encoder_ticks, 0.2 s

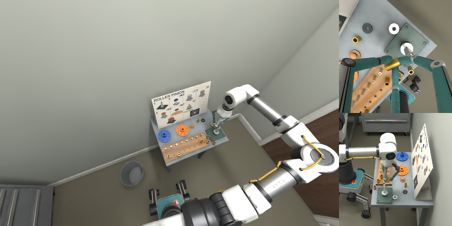R joints -14 113 24 97 -69 87 0, 496 -424 935, -1 1 -100, -96 -27 1, 13, tips 0 -14 199, 8 6 198, -12 7 199. Torso joints 218. Base. Camera 194 -26 1723, 50 -12 -86, -24 -97 0
1889,3333,2326,3151,1260,3035,2046,13,0,-14,199,8,6,198,-12,7,199,218,0,0,2048

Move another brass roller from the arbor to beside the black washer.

1788,3372,2339,3073,1275,2962,1986,0,0,-5,196,5,4,197,-3,-4,194,218,0,0,2048
